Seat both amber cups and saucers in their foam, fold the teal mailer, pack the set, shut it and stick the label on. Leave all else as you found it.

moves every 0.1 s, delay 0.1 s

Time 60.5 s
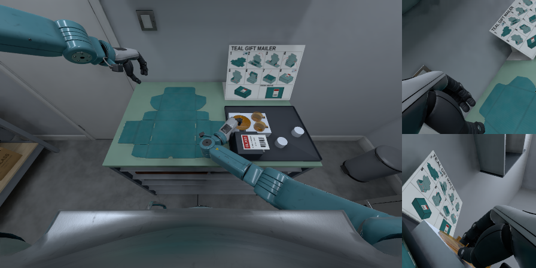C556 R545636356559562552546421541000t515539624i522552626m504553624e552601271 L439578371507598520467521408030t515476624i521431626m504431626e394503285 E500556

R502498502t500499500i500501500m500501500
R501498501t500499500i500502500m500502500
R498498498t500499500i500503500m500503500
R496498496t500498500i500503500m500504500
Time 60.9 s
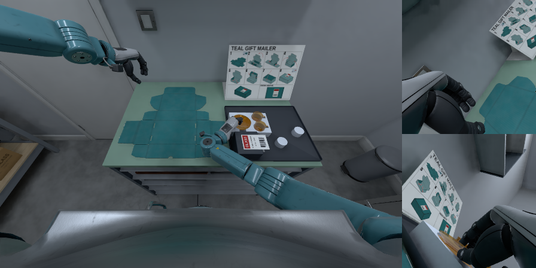C556 R545635356559562552546421541003t515536624i522553626m504555624e553601271 L439578371507598520467521408030t515476624i521431626m504431626e394503285 E500556

R493499494t500497499i500503500
R491499493
R491500492t500497500
R492500493
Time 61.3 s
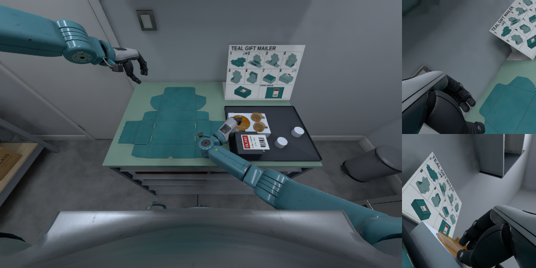C556 R542635354559562552546421541008t515534623i522556626m504558624e552601269 L439578371507598520467521408030t515476624i521431626m504431626e394503285 E500556

R495500496
Rt501497501
R497500499500500500500
hold
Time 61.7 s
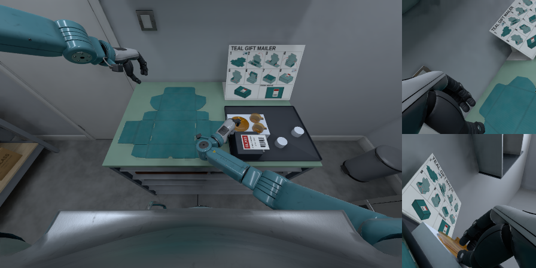C556 R541635352559562552546421541008t515535623i522557626m504558624e551601269 L439578371507598520467521408030t515476624i521431626m504431626e394503285 E500556

Rt501497501
Rt501497500
Rt501497500
R499500499
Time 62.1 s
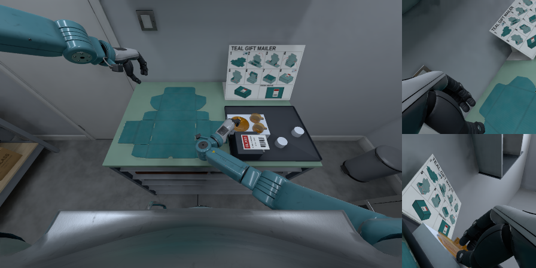C556 R541635352559562552546421541009t515534624i522557626m504558624e551601269 L439578371507598520467521408030t515476624i521431626m504431626e394503285 E500556

R497499497
R495498496t500498501
R494499495
R495500495t499501500e500499502
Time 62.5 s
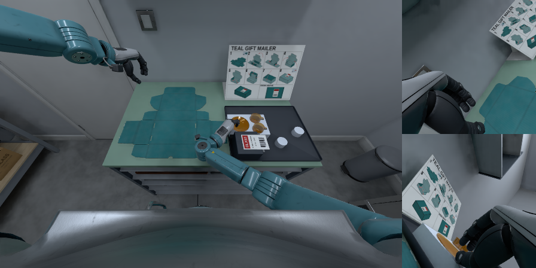C556 R539634351559562552546421541011t516532624i522557626m504558624e550602268 L439578371507598520467521408030t515476624i521431626m504431626e394503285 E500556

hold
Rt499501500
Ri500501500
Rt500501500
R499492500
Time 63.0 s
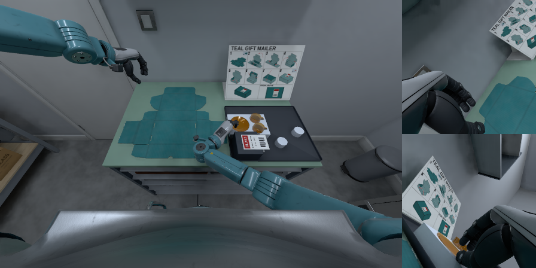C556 R538634350559562552546421541009t515533624i522557626m504558624e551601269 L439578371507598520467521408030t515476624i521431626m504431626e394503285 E500556

R497479498
R496466496i500503500m500501501
R496457496i499503500m500502501
R498462499498496500500t500499501i499503500m500503501
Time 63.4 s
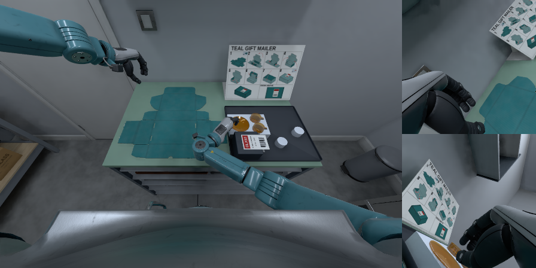C556 R537624349559562552546421541010t515534624i522559626m504559625e554602269 L439578371507598520467521408030t515476624i521431626m504431626e394503285 E500556

R503477503494491501500
R508491506491486502500t500498501i500502500m500502500
R511497509490485502500
R512499510491484502500t500498500i500502500m500502500
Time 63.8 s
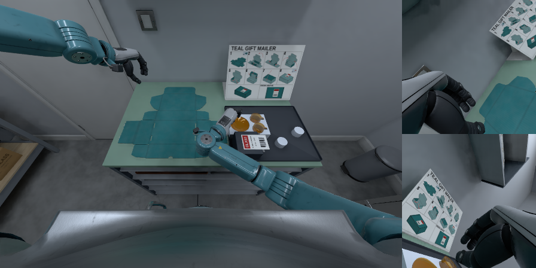C556 R538616350549568554541427555014t515532625i521561626m504561625e566602268 L439578371507598520467521408030t515476624i521431626m504431626e394503285 E500556

R511499511491484502500e535494500
R512499511490485503500t500498500i500502500m500502500
R512498512490485503500
R512499512491484503500t500498500i500502500m500502500
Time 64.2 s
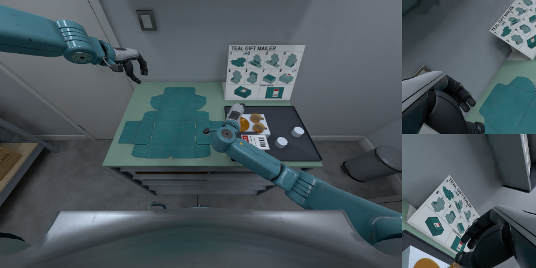C556 R543616355535577553529438573018t515530625i521563626m504563625e580599268 L439578371507598520467521408030t515476624i521431626m504431626e394503285 E500556

R512499512491484503500
R513499512490485502500t500498500i500502500m500502500
R513498512490485502500i500501500
R512499512490484503500t500498500i500502500m500502500
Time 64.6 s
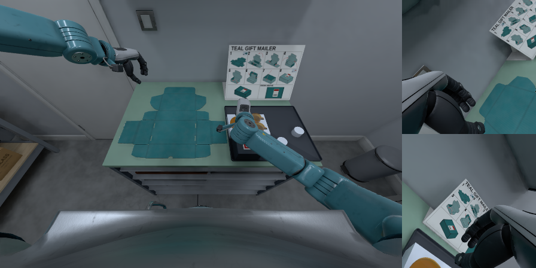C556 R547616360521585547513450585022t515529625i521565626m504565625e592593269 L439578371507598520467521408030t515476624i521431626m504431626e394503285 E500556

R512499512490484503500i500501500m500501500
R512499512490485503500t500498500i500502500m500502500e526476508
R512499513490485503500m500501500
R512499513490484503500t500498500i500502500m500502500
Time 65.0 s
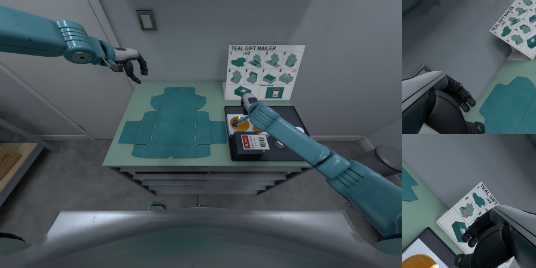C556 R552615365508592538494463593025t515527625i521567626m504567625e602584272 L439578371507598520467521408030t515476624i521431626m504431626e394503285 E500556

R512499512490484503500m500501500
R512499512490485503500t500498500m500502500
R511500512490485503500i500501500m500501500
R509499510493488503500
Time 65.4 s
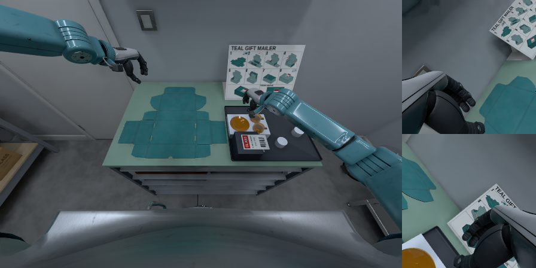C556 R556615370497597525474475593029t515525625i521569626m504569625e607573277 L439578371507598520467521408030t515476624i521431626m504431626e394503285 E500556

R505499505496494502500
hold
hold
hold
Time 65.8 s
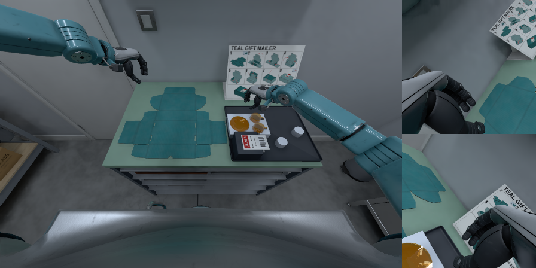C556 R558615371493598519467480592030t515525625i521569626m504569625e608571278 L439578371507598520467521408030t515476624i521431626m504431626e394503285 E500556

hold
L497499499500499499500
L492497498500498498500
L487496496500496497500
L483495494499494496500
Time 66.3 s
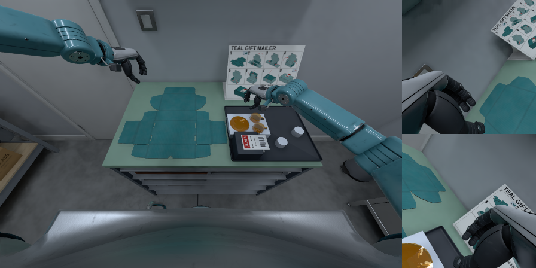C556 R558615371493598519467480592030t515525625i521569626m504569625e608571278 L437577371509598520469522407030t515476624i521431626m504431626e392503283 E500556

L479494492499493494500
L476492489499492492500
L473493486499491490500
L473493483499490489500
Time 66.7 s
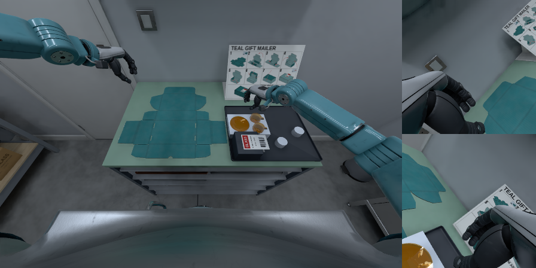C556 R558615371493598519467480592030t515525625i521569626m504569625e608571278 L428574367516597520481523404030t515476624i521431626m504431626e383505274 E500556

L474494481499489487500e476509470
L475495479498489485500
L478496478499489483500
L480497477499489482500
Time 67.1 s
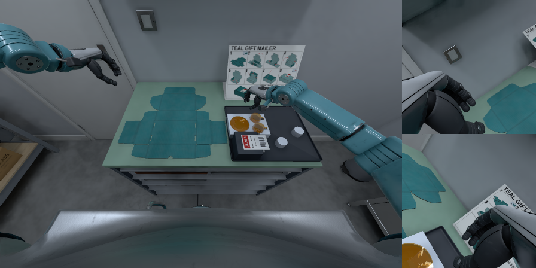C556 R558615371493598519467480592030t515525625i521569626m504569625e608571278 L418572359532592522501523403030t515476624i521431626m504431626e373511260 E500556

L481499478500490483500
L482501480502492485500
L481504484503493488500
L479507488504493491500
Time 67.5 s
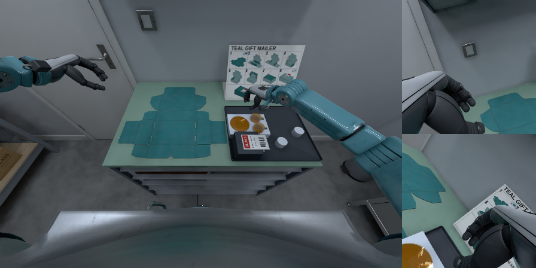C556 R558615371493598519467480592030t515525625i521569626m504569625e608571278 L411571350549582529520522405030t515476624i521431626m504431626e365527245 E500556

L477513492504494495500
L476518496505495500500e501554480
L477524500504496503500e506558486
L482530503503497506500e513562495
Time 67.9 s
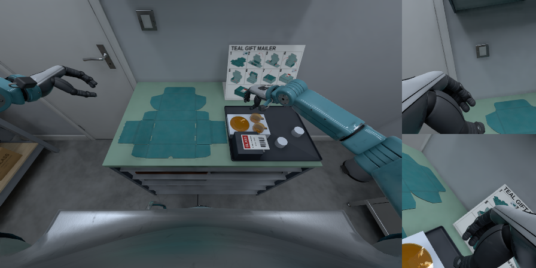C556 R558615371493598519467480592030t515525625i521569626m504569625e608571278 L401577348551577539529527408030t515476624i521431626m504431626e365550236 E500556

L486536506502498509500e518560500
L492538510500499511500e523557508
L499541513498501512500e528554515
L508541516497504513500e533549521
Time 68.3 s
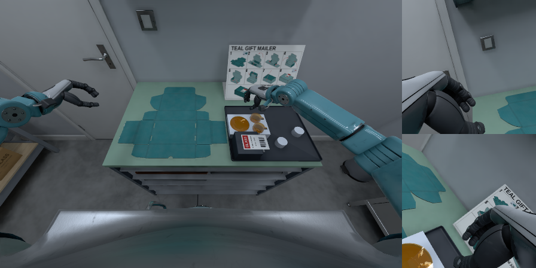C556 R558615371493598519467480592030t515525625i521569626m504569625e608571278 L396592351539582541527532409030t515476624i521431626m504431626e374574239 E500556

L518539518497506513500e536543525
L526535519496508513500e537537529
L534531519495509513500e539531531
L539524520496511512500e539524532
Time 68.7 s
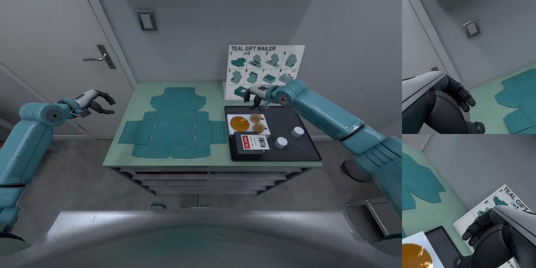C556 R558615371494598519467480592030t515525625i521569626m504569625e608571278 L404608358527591533512531406030t515476624i521431626m504431626e390590251 E500556

L543518519497512511500e538518531
R500500500 L544513517497513511500e537513530
L544507516497513510500e535508528
L542503514498512509500e532504525
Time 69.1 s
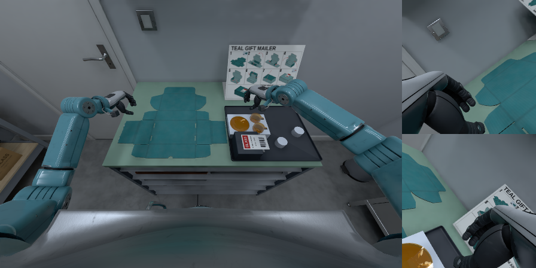C556 R558615371494598519467480592030t515525625i521569626m504569625e608571278 L422616366517596524489526404030t515476624i521431626m504431626e405596264 E500556

L537500512499511508500e528502521
L533498509499510507500e524501518
L527498507499508505500e519500514
L521498505500506504500e514499510
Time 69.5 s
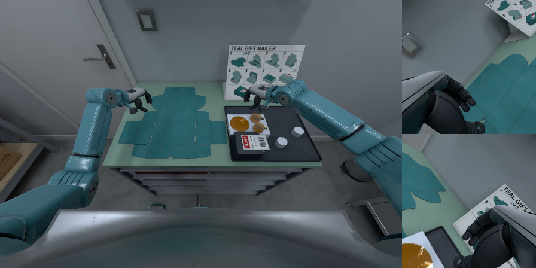C556 R558615371493598519467480592030t515525625i521569626m504569625e608571278 L437616370509598520472522407030t515476624i521431626m504431626e416596272 E500556

L513498503500504503500e510499506
L507499501
hold
hold
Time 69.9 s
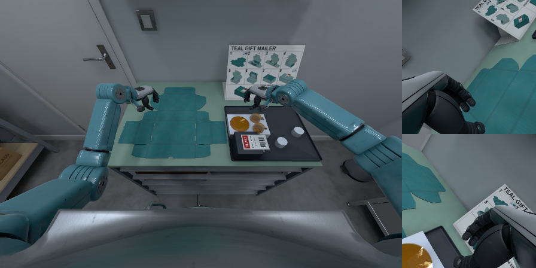C556 R558615371493598519467480592030t515525625i521569626m504569625e608571278 L441615371507598519466521408030t515476624i521431626m504431626e418596273 E500556

hold
B500502500
B498512500
B495527500
B492541500
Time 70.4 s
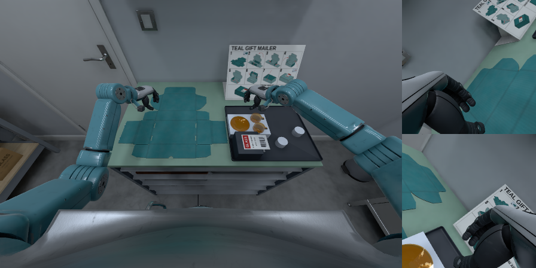C557 R558616371493598519467480592030t515525625i521569626m504569625e604571278 L441615371507598519467520408030t515476624i521431626m504431626e415596273 E500556

B491551500
B490556499
B490554499
B492547500
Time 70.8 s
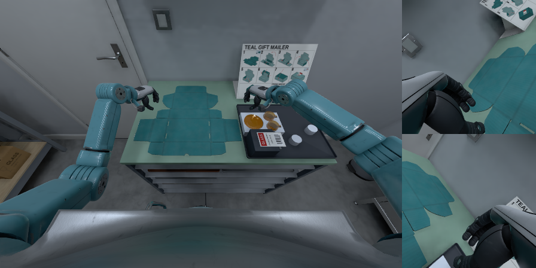C556 R558615371493598519467480592030t515525625i521569626m504569625e605571278 L441615371507598519467521408030t515476624i521431626m504431626e416596273 E500556

B494536500
B496521500
hold
hold
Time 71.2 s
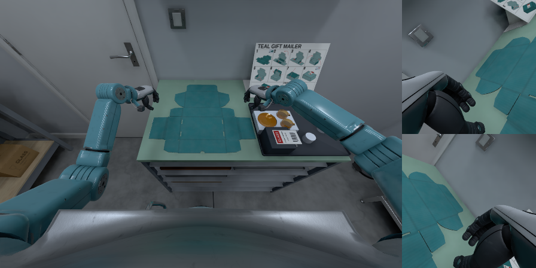C556 R558615371494598519467480592030t515525625i521569626m504569625e609571278 L442615371508598519467521408030t515476624i521431626m504431626e419596273 E500556

hold
hold
hold
hold
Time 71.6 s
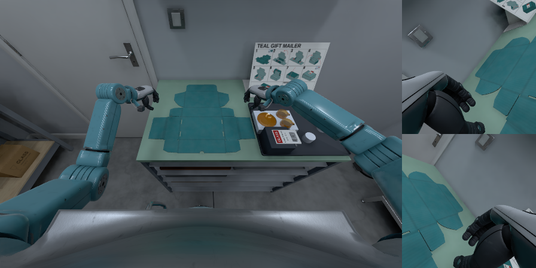C556 R558615371493598519467480592030t515525625i521569626m504569625e608571278 L441615371507598519467521408030t515476624i521431626m504431626e418596273 E500556

hold
hold
hold
R500502500 L500502500
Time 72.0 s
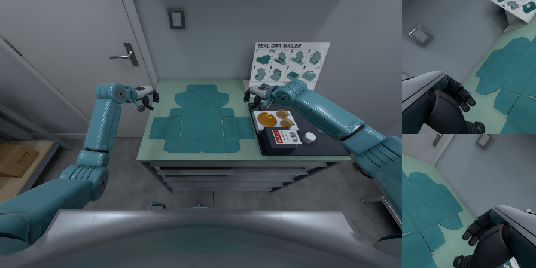C556 R558615371493598519467480592030t515525625i521569626m504569625e608571278 L441615371507598519467521408030t515476624i521431626m504431626e418596273 E500556

R500508500e497515499 L500508500e495506500
R500517500e495529498 L500517500e490514501
R500525500e495536498 L500524500e489520501
R500527501e495536498 L500527501e491521501
